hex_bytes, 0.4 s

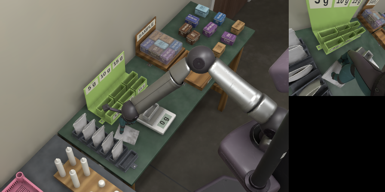R -97 1448 874, -21 94 -28, 10 30 95, 12, tips 15 26 124, 16 62 124, 6 44 64, -10 42 57, -22 41 53. Base. Camera 1497, 0 81 59, 100 0 0

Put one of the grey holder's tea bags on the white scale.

7EF7EE7A7800800800F2980080F7FC7FB7F07FD800800800800800800800800800800800800
